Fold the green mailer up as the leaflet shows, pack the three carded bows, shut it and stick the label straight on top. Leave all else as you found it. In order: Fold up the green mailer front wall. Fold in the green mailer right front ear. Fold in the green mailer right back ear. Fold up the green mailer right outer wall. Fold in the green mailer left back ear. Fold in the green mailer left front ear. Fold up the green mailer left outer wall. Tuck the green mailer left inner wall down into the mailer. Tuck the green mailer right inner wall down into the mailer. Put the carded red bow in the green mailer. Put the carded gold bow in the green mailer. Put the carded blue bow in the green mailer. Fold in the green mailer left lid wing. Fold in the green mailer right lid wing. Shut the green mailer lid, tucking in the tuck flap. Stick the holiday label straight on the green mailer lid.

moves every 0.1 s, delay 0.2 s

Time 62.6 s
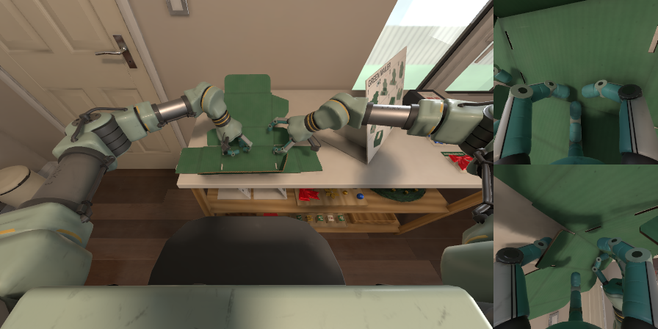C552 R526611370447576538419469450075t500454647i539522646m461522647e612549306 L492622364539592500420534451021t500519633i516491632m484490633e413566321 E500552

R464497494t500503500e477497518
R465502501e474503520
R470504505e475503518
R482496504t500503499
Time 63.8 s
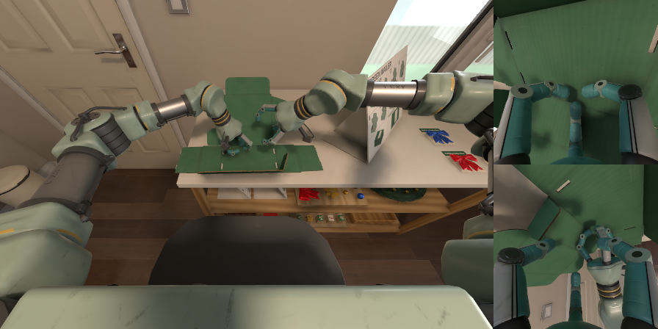C552 R515593364447576538419468451072t500457646i539522646m461522647e607538309 L492621364540592500420534450021t500519633i516491632m483490632e413566321 E500552

R537505461485526519500
R537507460485526519500
R536507461485526519500
R534507462486525518500
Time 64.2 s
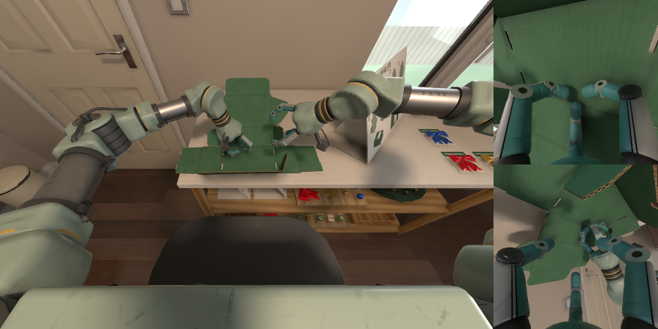C552 R525590355444572541417452472073t500455646i539522646m461522647e620540298 L492621364540592500420534450021t500519633i516491632m483490632e413566321 E500552

R532507464486524518500
R526512470488520515500e524534457 Le499509498
R519519478491515510500e515543468 Lt500507503
R513527485494510507500e508550476
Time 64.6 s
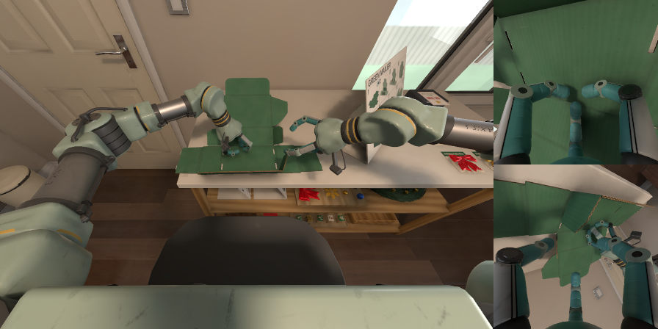C552 R537593344442568546426433505074t500455646i539522646m461522647e632548282 L492621365540592500420534451021t500519633i516491632m483490632e413566321 E500552

R510530489496507505500e503548480
R506533493e502539484 Lt500507504
R503533495e498532490
R500525498500501500500
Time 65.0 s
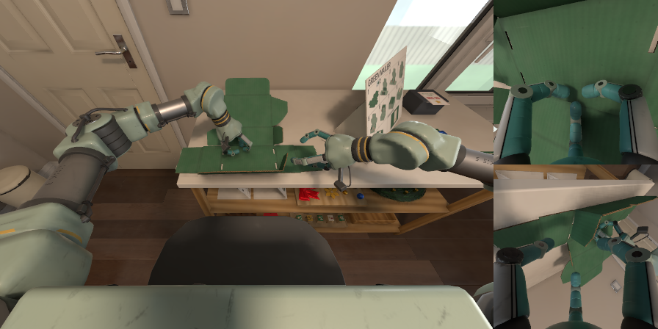C552 R542600338442566548435427521074t500455646i539522646m461522647e636562273 L492621365540592500420534451021t500519632i516491632m483490632e413566321 E500552

hold
R499505499
hold
hold
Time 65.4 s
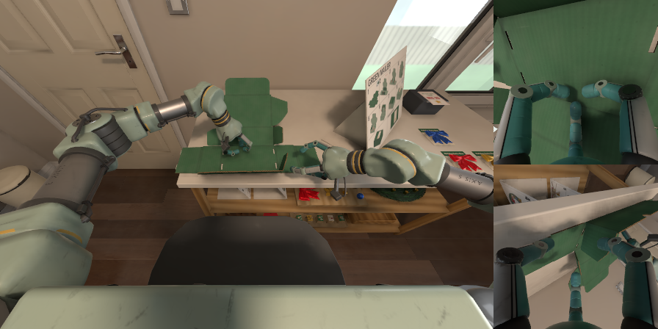C552 R543609337442565549436426523074t500455646i539522646m461522647e636570270 L492621365539592500420534451021t500519633i516491632m483490632e413566321 E500552

hold
R500506501 L500499493500498498500
R500511502e497512500 L501491491500497498500
R500511502 L498483497t500506503
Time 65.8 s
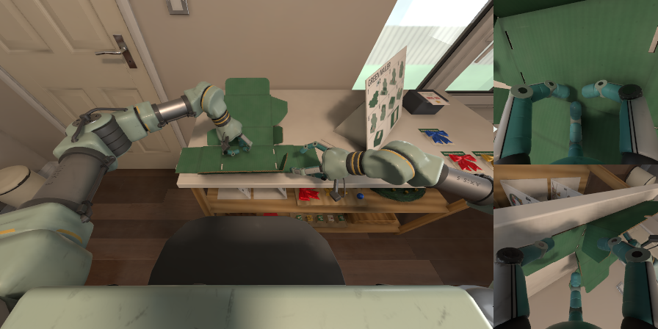C552 R543609337442565549436426523074t500455646i539522646m461522647e636570270 L492621365539592500420534450021t500519633i516491632m483490632e413566321 E500552

R499506500 L494478508
L491477518501498499500t500497498
L489482522t500495497
L492491520t500495497
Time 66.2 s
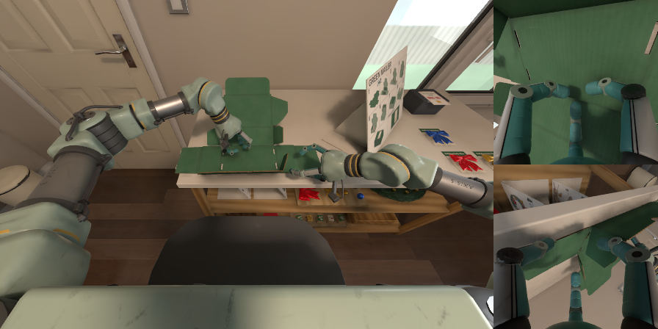C552 R544612337442565549436426523074t500455646i539522646m461522647e636573269 L491617365541591501422535448025t500525636i516491632m483490632e412565320 E500552

L495498515
L498504511
L499507509
L499508508
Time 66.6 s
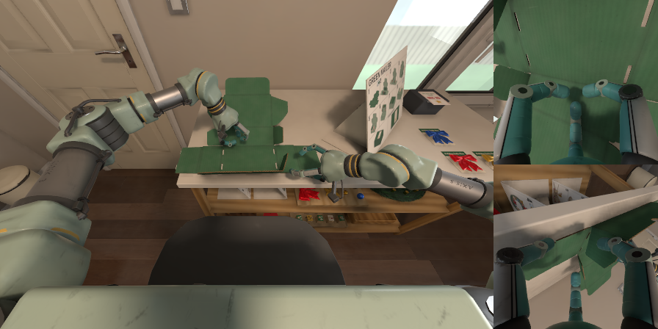C552 R544612337442565549436426523074t500455646i539522646m461522647e636573269 L489614371541591502423536448022t500520633i516491632m483490632e413562321 E500552

L498508508
hold
R499499500 L499502503
R499498507
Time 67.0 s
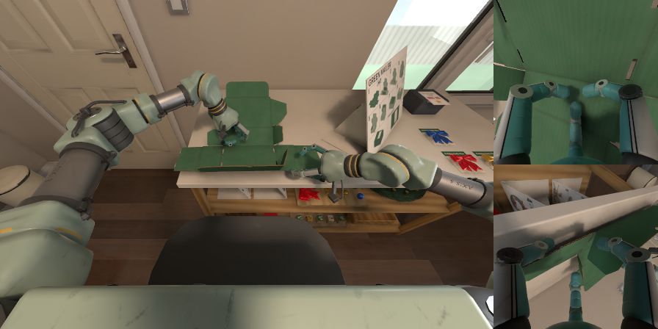C552 R544612337442565549436426523074t500455646i539522646m461522647e636573269 L489617374541591502423535448022t500520633i516491632m483490632e416563322 E500552

R499498514e493511510 L500498499499500500500
R499498521 L503494495495500500500
R499499522 L507489491490500500500
R499499516 L511485487486500500500
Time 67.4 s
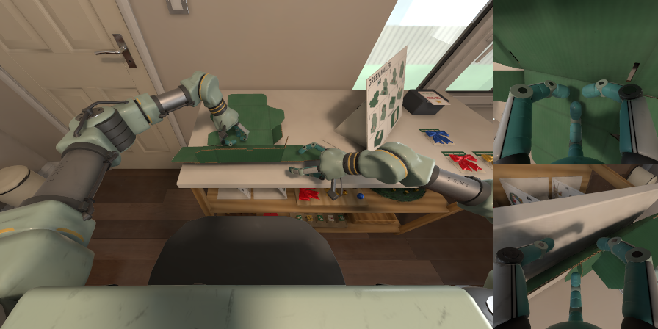C552 R543612340442565549436426523074t500455646i539522646m461522647e635574270 L489617375541591501423535447022t500520633i516491632m483490632e417563322 E500552

L512485484484500499500
L509489481484500499500
L504496478487500499500
L500504479495500500500
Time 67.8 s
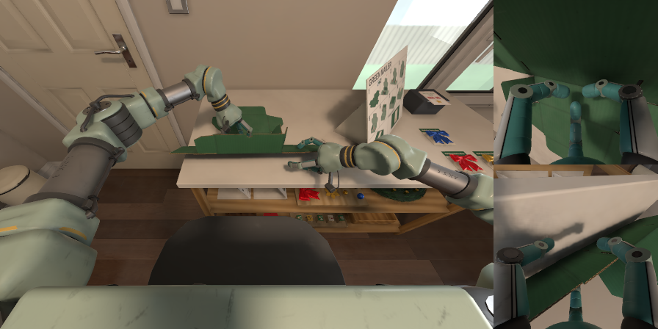C552 R543612345442565549436426523074t500455646i539522646m461523647e633576273 L492613370541590488423527443022t500520633i516491632m483490632e421561324 E500552

L497510480504500500500
L497512484511500500500
L498512487514500500500
L499513489515500500500
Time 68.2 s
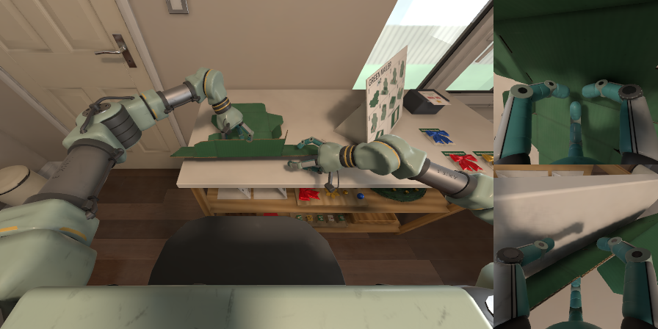C552 R543612345442565549436426523074t500455646i539522646m461523647e633576273 L493615364541590483423525441022t500519632i516491632m483490632e421562324 E500552

L499514491515500500500
R500499500 L500513493511500500500e489508495
L500510495
Rt500500501 L499508497
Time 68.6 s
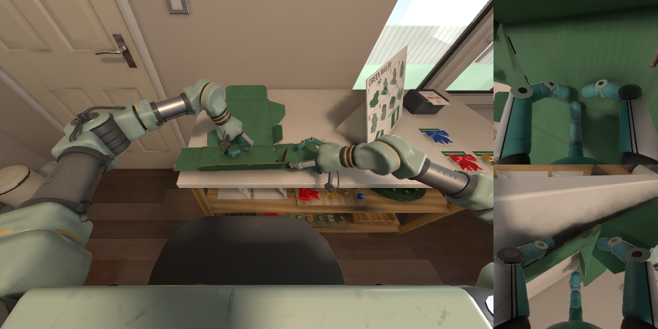C552 R543612345442565549436426523074t500455646i539522646m461523647e633576273 L493619362541591498423533446021t500519632i516491632m483490632e413565321 E500552

R499498499500500499500 L499508498
R498498500502497495500 Lt500501501
R497495502504494491500 Lt500502502
R493488501506490486500 Lt500503503
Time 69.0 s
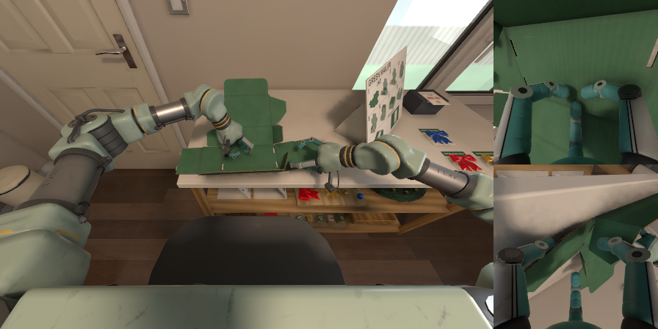C552 R544612345442565549436427523074t500455647i539522646m461523647e633576273 L493621362540591501422535447020t500517631i516491632m483490632e411566320 E500552

R488478499507489483500 Lt500504503
R482472496507487481500
R477469494507487481500t500502499 Lt500505503
R473470494506487481500 Lt500505504
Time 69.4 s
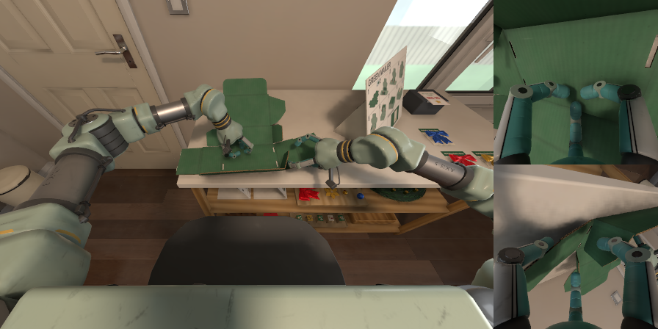C552 R541609346447570548424436511075t500454647i539522646m461522647e631575278 L493621362540592501422534447020t500517631i516491632m483490632e412566321 E500552

R469472494506487481500 Lt500506504
R465475494505486480500
R461479493504486480500t500502500i501502501e461470553 Lt500506504
R457484493503486481500 Lt500506504
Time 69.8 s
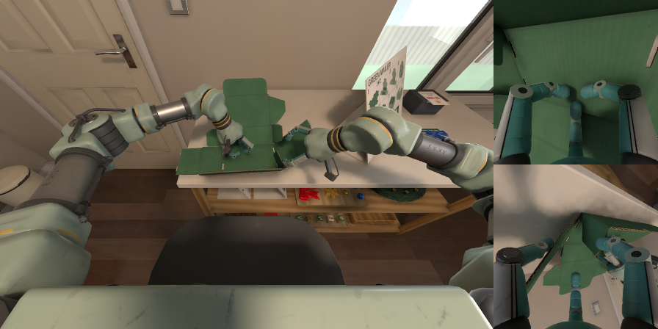C552 R534600344456577546412453495073t500454646i538521646m461522647e625569290 L493621362540592501422534447020t500517632i516491632m483490632e412566321 E500552

R455489494503487482500t500503500 Lt500507504
R454495495502489484500
R455501495502490486500
R458504496501492489500
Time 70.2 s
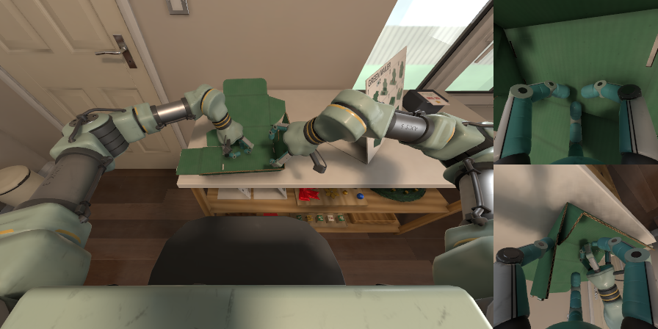C552 R521596342466583543406472480075t500454647i539523647m461522647e612561307 L493621362540592501422534447021t500518632i516491632m483490632e412566321 E500552

R464505496500494492500 Lt500507503
R482501498496498497500
R500498499491502501500t500506499 Lt500507503
R517494500486505504500
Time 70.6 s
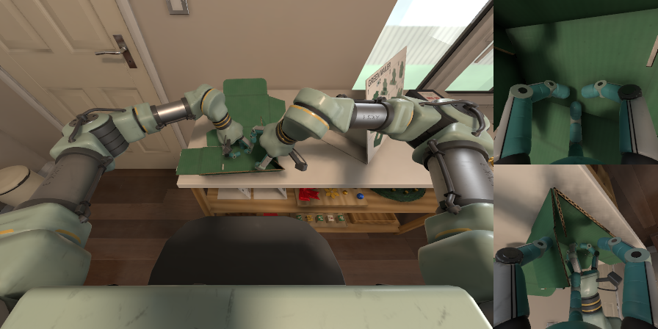C552 R509597340473587542405484472076t500452647i539523647m461522647e595555318 L493621362540592501422534447021t500518632i516491632m483490632e412566321 E500552

R526493500483507506500t500506499 Lt500507503
R531493498483508507500
R532494494484508507500
R530498486489506505500t500501500e529503479 Lt500507504
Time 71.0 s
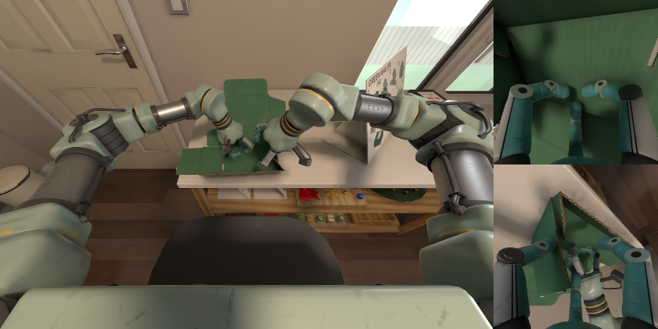C552 R514596340472591530405477479073t500457646i539523647m461522647e597556317 L493621362540592501422534447021t500519632i516491632m483490632e412566321 E500552

R527500479493503502500e527502480
R521494478t500500501e521496484 Lt500508504
R515483481t500498501
R507471488t500497500
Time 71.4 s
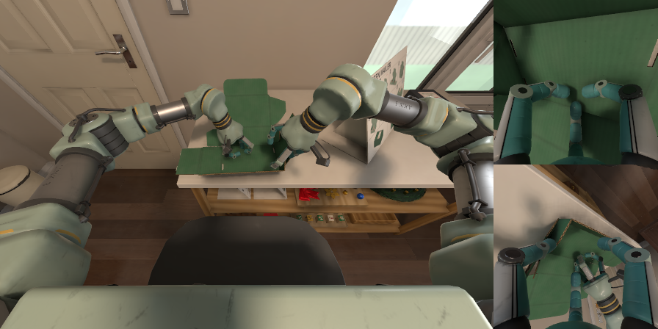C552 R523595336469593521405470488072t500458646i539523647m461522647e607557310 L493621362540592501422534447021t500519632i516491632m483490632e412566321 E500552

R502466494t500498500
R499473497500500500500
R498484499 L498507497
hold
